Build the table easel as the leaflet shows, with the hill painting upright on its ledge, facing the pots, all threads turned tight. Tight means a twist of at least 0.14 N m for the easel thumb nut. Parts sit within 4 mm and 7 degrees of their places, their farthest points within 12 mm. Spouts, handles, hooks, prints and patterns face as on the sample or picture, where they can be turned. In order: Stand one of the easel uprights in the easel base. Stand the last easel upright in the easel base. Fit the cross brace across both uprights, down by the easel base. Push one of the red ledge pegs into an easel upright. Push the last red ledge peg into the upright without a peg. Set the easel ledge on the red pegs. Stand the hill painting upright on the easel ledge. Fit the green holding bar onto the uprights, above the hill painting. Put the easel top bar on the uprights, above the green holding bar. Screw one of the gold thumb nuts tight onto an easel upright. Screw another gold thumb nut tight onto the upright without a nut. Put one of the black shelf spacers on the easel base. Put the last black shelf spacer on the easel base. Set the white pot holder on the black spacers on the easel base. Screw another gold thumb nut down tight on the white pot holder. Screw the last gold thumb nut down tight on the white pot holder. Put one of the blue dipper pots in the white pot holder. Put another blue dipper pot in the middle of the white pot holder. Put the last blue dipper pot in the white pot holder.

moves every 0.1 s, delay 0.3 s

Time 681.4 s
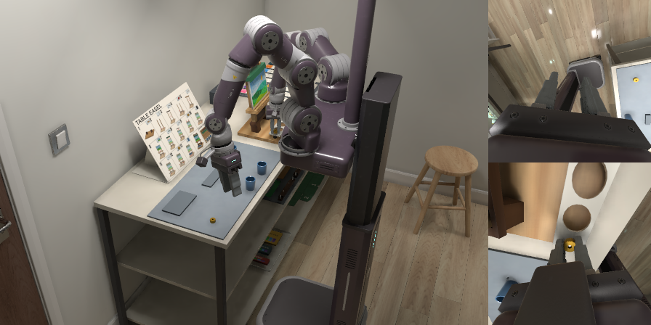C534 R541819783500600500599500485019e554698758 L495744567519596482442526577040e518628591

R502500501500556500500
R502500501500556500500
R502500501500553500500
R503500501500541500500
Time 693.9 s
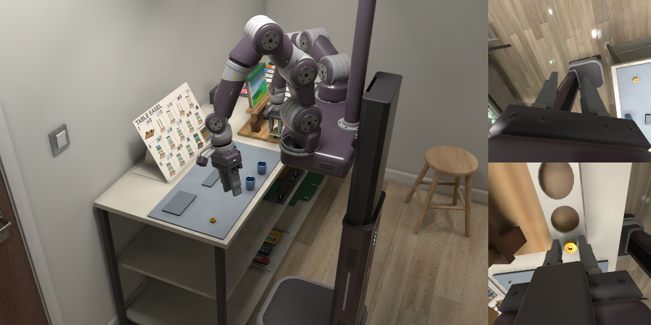C534 R541820783500600500598500480031e554699758 L495744567519596481442526577040e518628591

R501499499500447500500
R501499499500447500500
R501499499501447500500
R500499500501447500500
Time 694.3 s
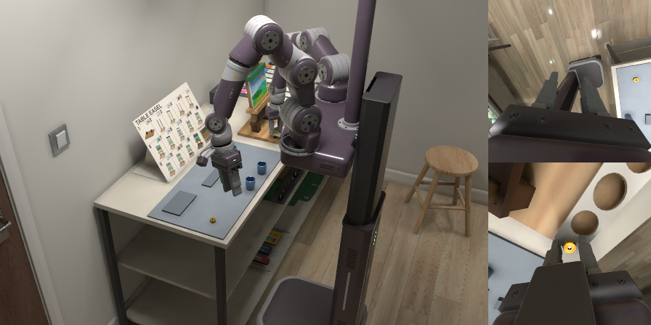C534 R541820783499600500583501555031e554699758 L495744567519596481442526577040e518628591

R500499499501447500500
R501499499501448500500
R501499500501448499500
R501499500501448499500
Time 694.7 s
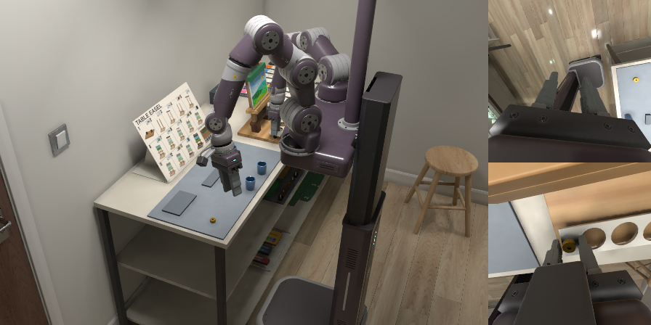C534 R541820783499600500520500598031e554699757 L495744567519596481442526577040e518628591

R501499499500447500500
R500499499500447500500
R500499500501447500500
R501499500501448500500
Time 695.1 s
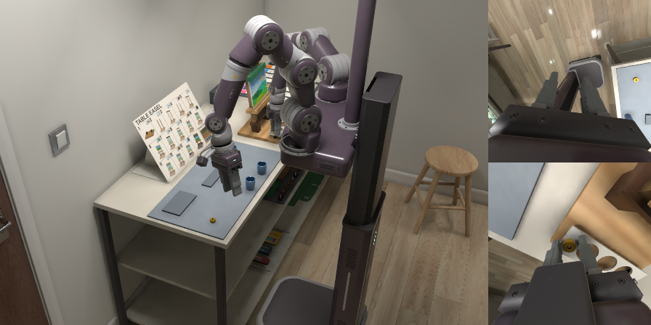C534 R541820783500600500445500583031e554699757 L495744567519596481442526577040e518628591

R501499500500447500500
R501499499500454500500
R501499499501474500500
hold
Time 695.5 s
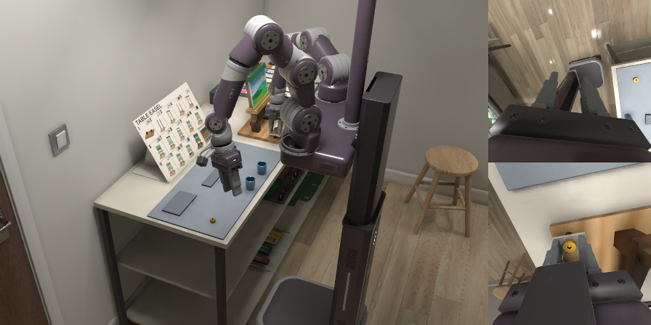C534 R541820783500600500402500520031e554699757 L495744567519596481442526577040e518628591

R501499499500499500500
R501499499500500500481
hold
hold
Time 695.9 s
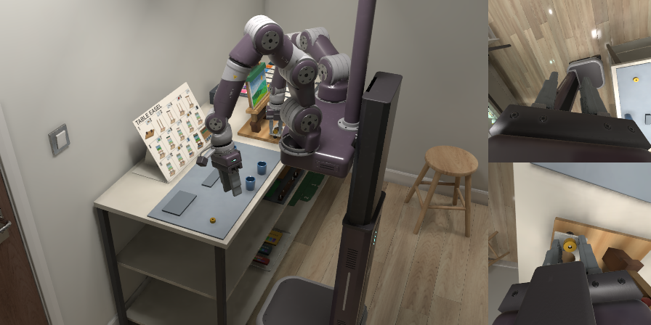C534 R541820783500600500400500496031e554699757 L495744567519596481442526577040e518628591

hold
R500499499500507501500
R500499499500527501500
R501499499499546500490
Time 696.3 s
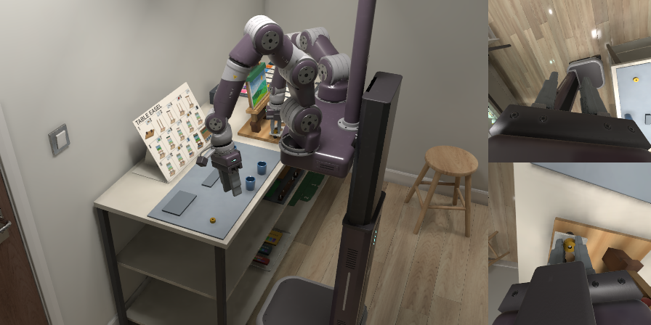C534 R541820783500600500400500496020e554699757 L495744567519596481442526577040e518628591

R500499499499554500500
R500499499500555501500
R500499500500555501500
R500499500499555501500
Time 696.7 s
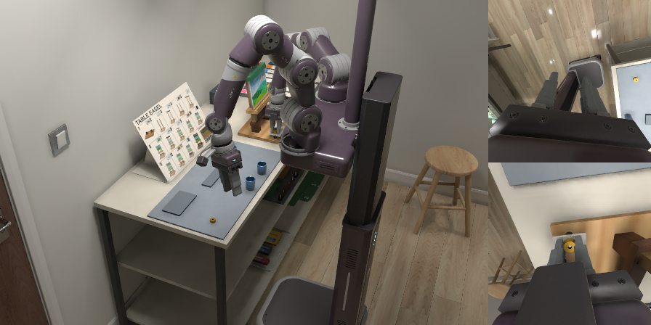C534 R541820783500600500414500551019e554699757 L495744567519596481442526577040e518628591

R500499500499555501500
R500499500500550501500
R499499500500536500500
R499499500500524500500
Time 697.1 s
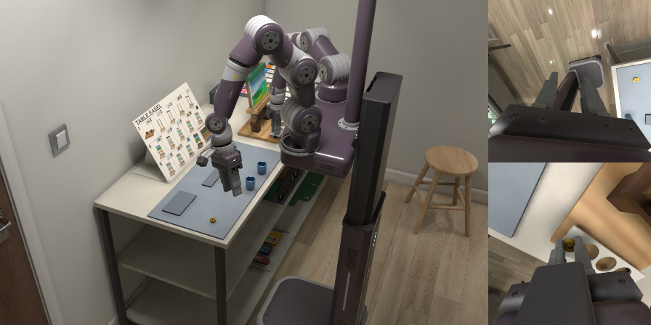C534 R541820783500600500479500598019e554699757 L495744567519596482442526577040e518628591

R499499501500520501500
R499499501500519501500
R499499501500518501500
R499499501500522501500
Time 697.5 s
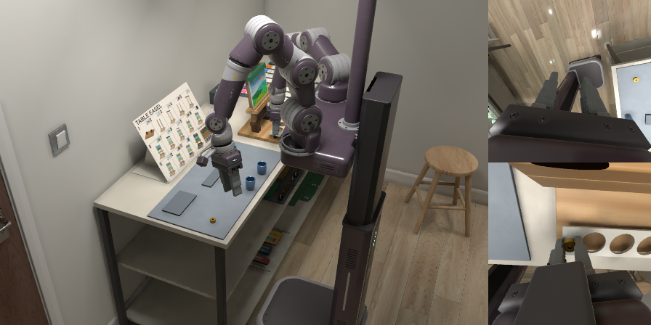C534 R541820783500600500523500597019e554699757 L495744567519596482442526577040e518628591

R500499501500536501500
R500499501500548501500
R500499501500554501500
R500499501500551501500
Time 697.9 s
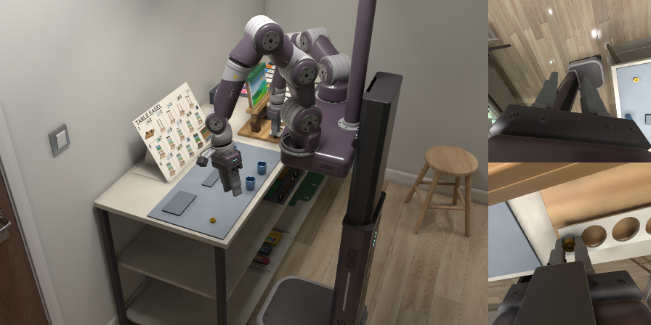C534 R541820783500600500558500582019e554699757 L495744567519596482442526577040e518628591

R500499501500537501500
R500499501500524501500
R500499501500519501500
R500499502500518501500
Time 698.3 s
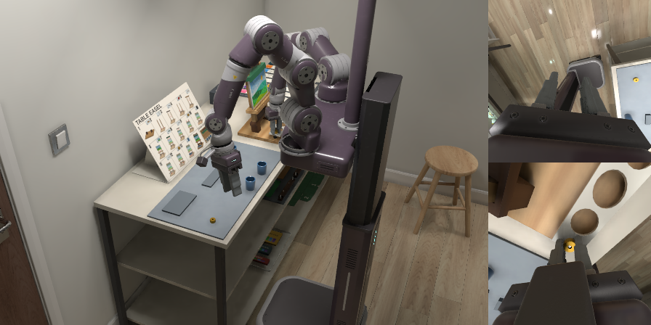C534 R541820783500600500597500526019e554699757 L495744567519596482442526577040e518628591

R500499502500518501500
R500499502500522501500
R500499502500536501500
R501499502500549501500
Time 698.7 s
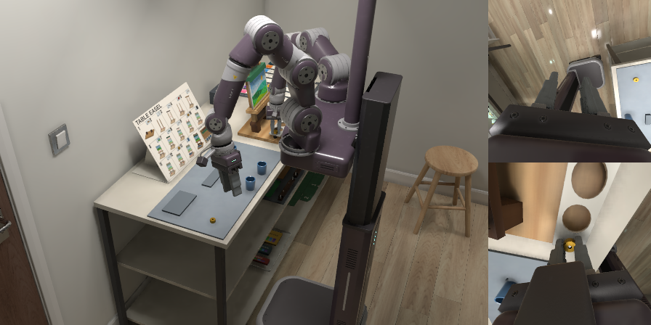C534 R541820783500600500600500498019e554699757 L495744567519596482442526577040e518628591

R501499502500554501500
R501499501500555500500
R501499501500555500500
R501499501500555500500
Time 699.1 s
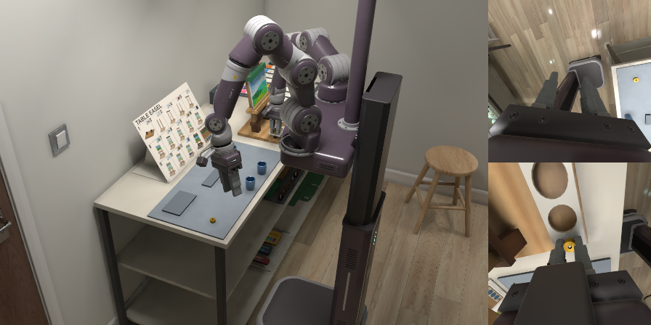C534 R541820783500600499578500438019e554699758 L495744567519596482442526577040e518628591

R501499501500555500500
R501499501500555500500
R502499501500555501500
R502499500500551501500
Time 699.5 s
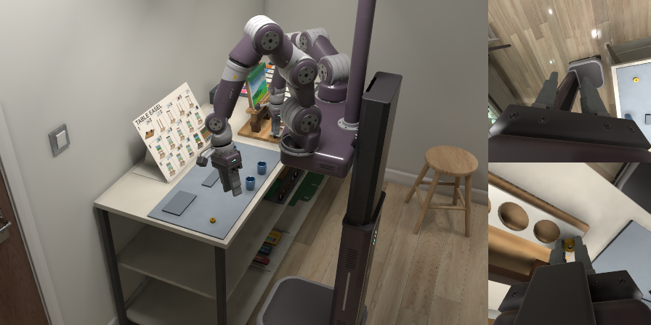C534 R541820783500600500508500400019e554699758 L495744567519596482442526577040e518628591

R502499500500539500500
R501499500499526500500
R501499500500512500500
hold
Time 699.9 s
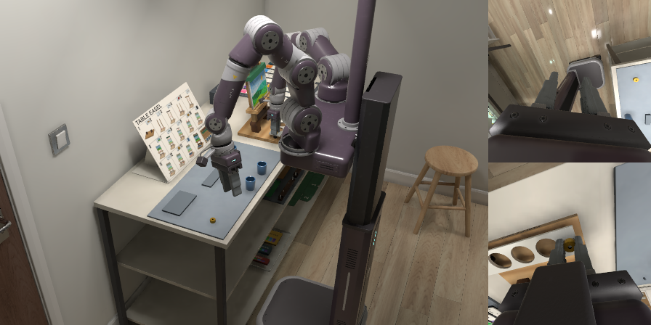C534 R541820783499600500440500420019e554699758 L495744567519596482442526577040e518628591

R501499500500500500500
hold
R501499500500500500512
hold
hold
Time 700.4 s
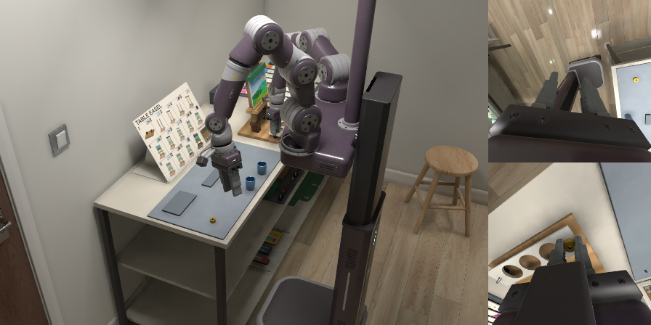C534 R541820783500600500432500427019e554699758 L495744567519596482442526577040e518628591

hold
R501499499500493500500
R501499499500474500500
R501499499500456500500
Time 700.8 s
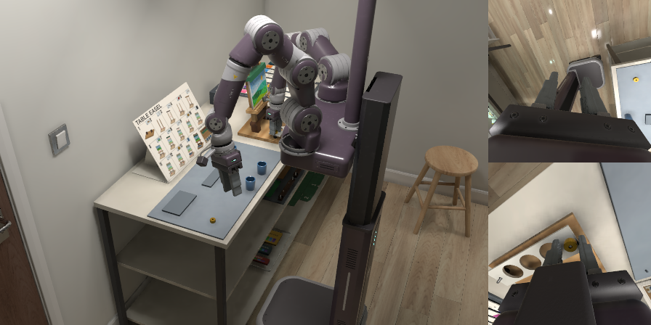C534 R541820783500600500432500427031e554699758 L495744567519596481442526577040e518628591

R501499499501449500500
R501499499501448500500
R501499499500447500500
R500499499500447500500
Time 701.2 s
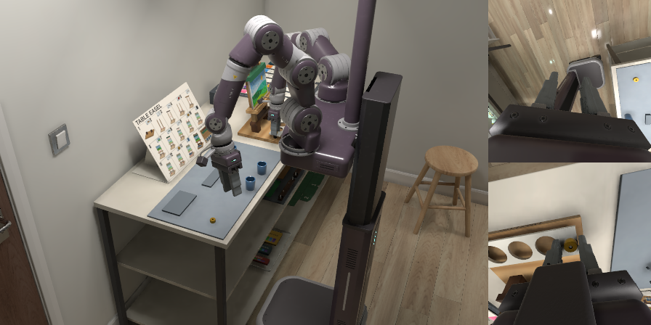C534 R541820783500600500480500402031e554699758 L495744567519596481442526577040e518628591

R501499499500447500500
R501499500501447500500
R501499500501447500500
R501499499500447500500
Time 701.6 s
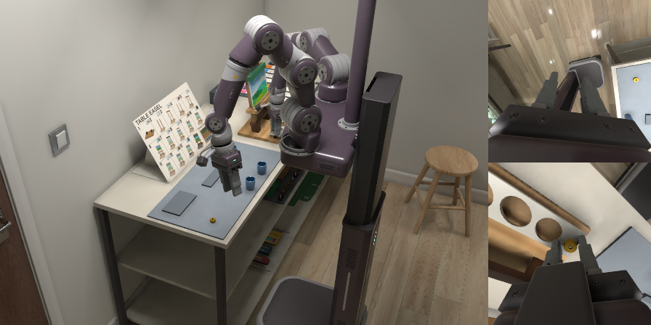C534 R541820783500600500555500416031e554699758 L495744567519596481442526577040e518628591

R501499499500447500500
R501499499500447500500
R500499499501447500500
R500499499501448500500
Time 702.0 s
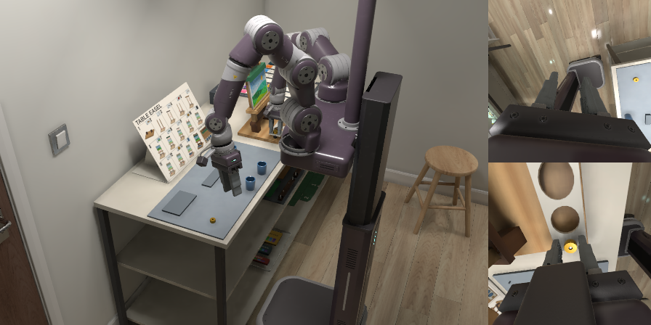C534 R541820783499600500598501480031e554699758 L495744567519596481442526577040e518628591

R501499499500448500500
R501499499500447500500
R501499499501447500500
R501499500501447500500
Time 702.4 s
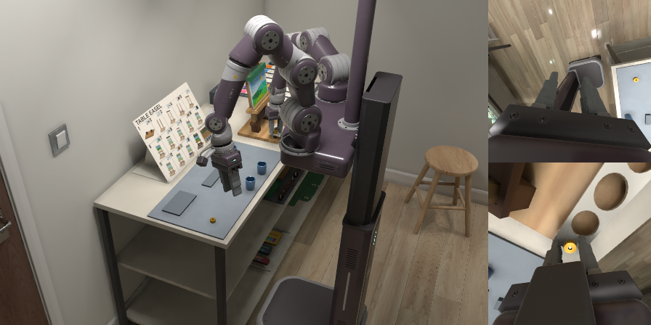C534 R541820783499600500583501555031e554699757 L495744567519596481442526577040e518628591

R501499500501447500500
R501499500501448500500
R500499499501447500500
R500499499501447499500
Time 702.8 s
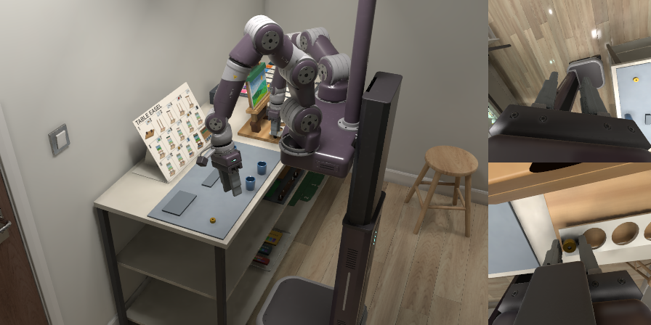C534 R541820783499600500520500598031e555699757 L495744567519596481442526577040e518628591

R501499499501447499500
R501499499500448500500
R501499499500448500500
R501499500501448500500
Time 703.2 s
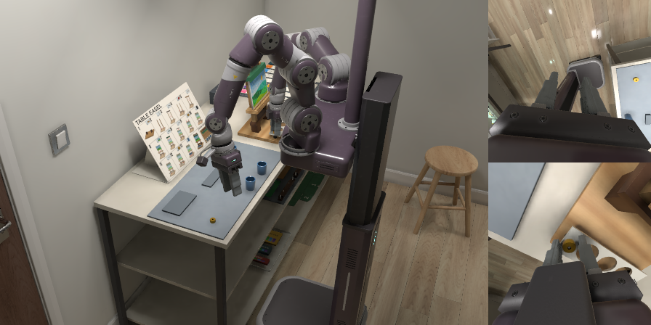C534 R541820783500600500444500583031e554699757 L495744567519596481442526577040e518628591

R501499500501447500500
R501499499500453500500
R501499499500473500500
hold
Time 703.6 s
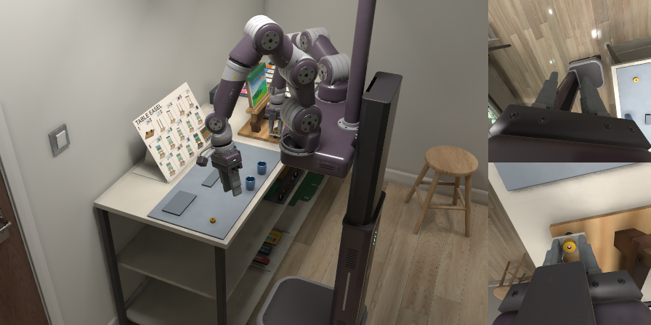C534 R541820783500600500402500520031e554699757 L495744567519596481442526577040e518628591

hold
R500499499500501500481
hold
hold
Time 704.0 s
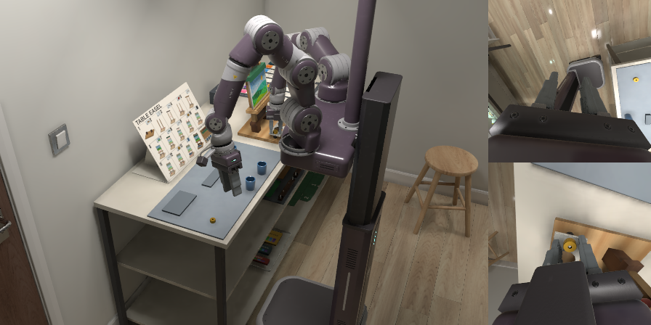C534 R541820783500600500400500496031e554699757 L495744567519596481442526577040e518628591

hold
R501499500500506500500
R501499500500527501500
R501499500500546501490
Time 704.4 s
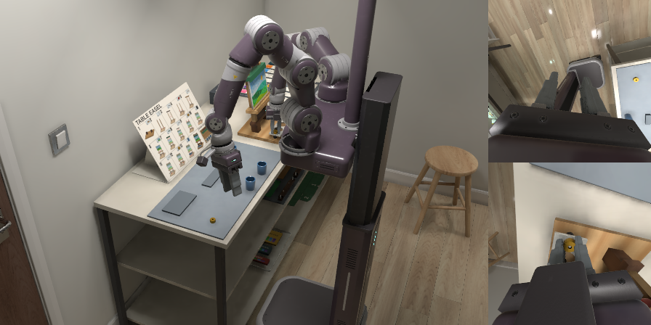C534 R541820783500600500400500497020e554699757 L495744567519596481442526577040e518628591

R501499500500554500500
R500499500500555500500
R500499500500555501500
R500499500499555501500
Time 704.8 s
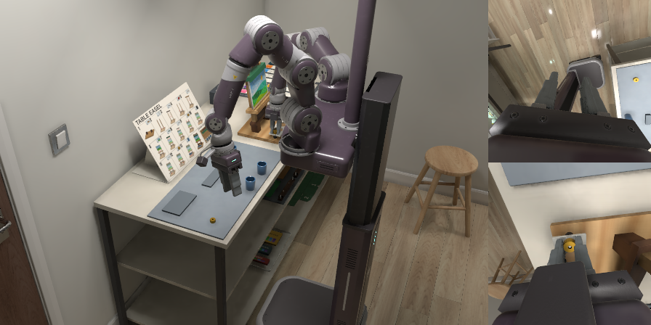C534 R541820783500600500414500551019e554699757 L495744567519596482442526577040e518628591

R500499500499555501500
R500499500500555500500
R500499500500555500500
R500499500499555501500
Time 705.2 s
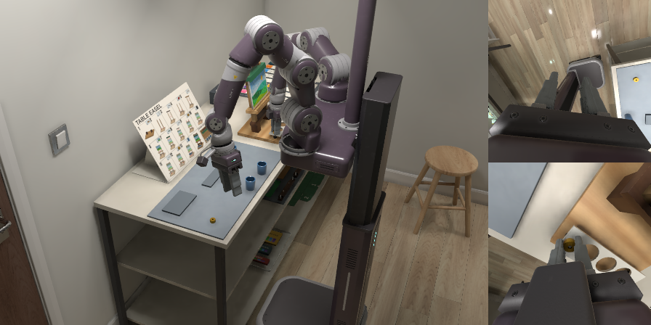C534 R541820783499600500479500598019e554699757 L495744567519596482442526577040e518628591

R500499501499555501500
R500499501500555500500
R500499501500555500500
R500499501500555501500
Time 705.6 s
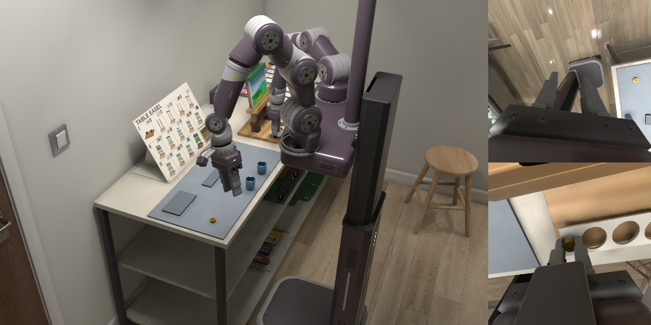C534 R541820783500600500557500582019e554699757 L495744567519596482442526577040e518628591

R500499501500555501500
R500499501499555501500
R501499501500555501500
R501499501500555501500
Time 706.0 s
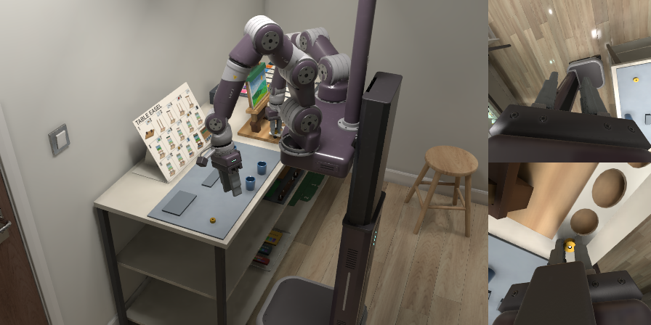C534 R541820783500600500599500515019e554699757 L495744567519596482442526577040e518628591

R501499501500555501500
R501499501500555501500
R501499501500555500500
R501499501500556500500
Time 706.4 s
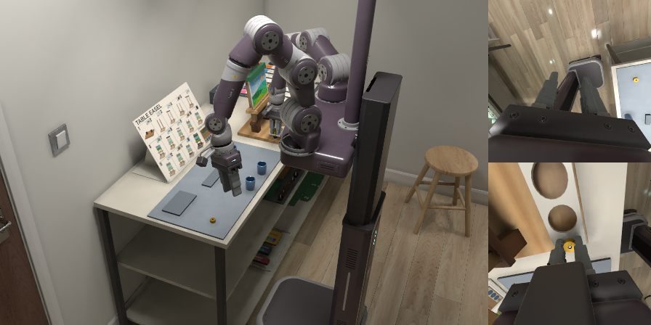C534 R541820783500600500578500438019e554699757 L495744567519596482442526577040e518628591

R501499501500555501500
R502499501500555500500
R502499501500555500500
R502499500500551500500
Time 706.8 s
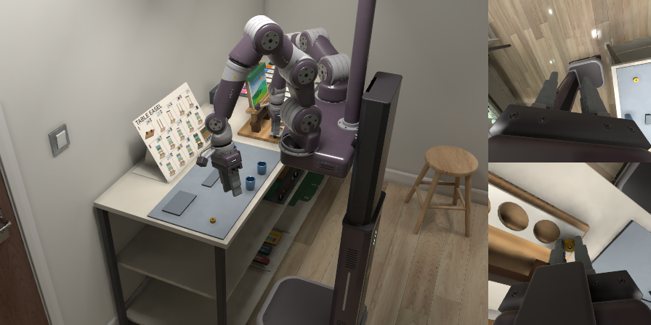C534 R541820783500600500508500400019e554699758 L495744567519596482442526577040e518628591

R502499500500539500500
R501499500500525500500
R501499500500513500500
hold
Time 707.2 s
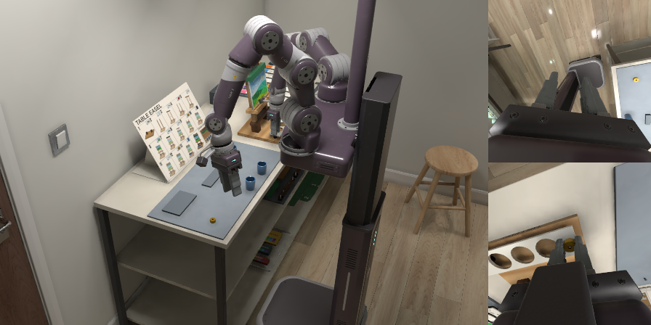C534 R541820783500600500440500420019e554699758 L495744567519596482442526577040e518628591

hold
R501499500500499501512
hold
hold
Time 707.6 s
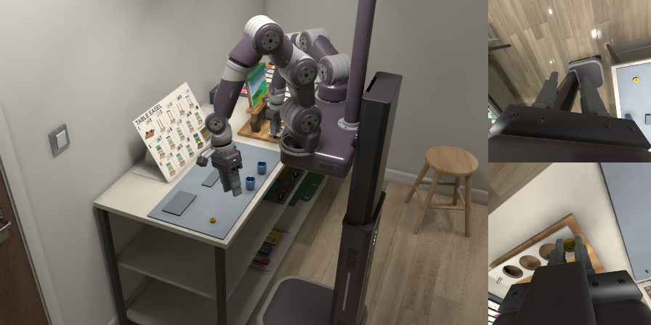C534 R541820783500600500431500427019e554699757 L495744567519596482442526577040e518628591

hold
hold
R501499499500485500500
R501499499500463499500
R501499499500450499500
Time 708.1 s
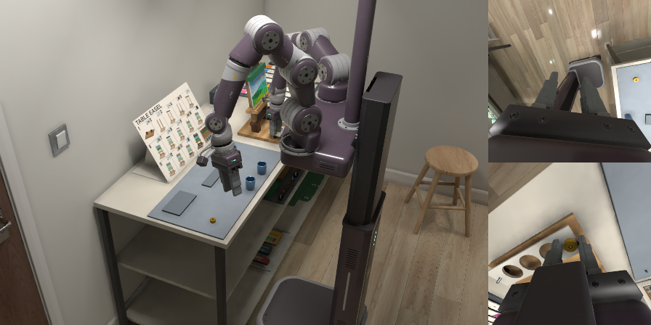C534 R541820783499600500432500427031e554699758 L495744567519596481442526577040e518628591

R501499499500447500500
R501499499500448500500
R501499500501447500500
R500499500501447500500
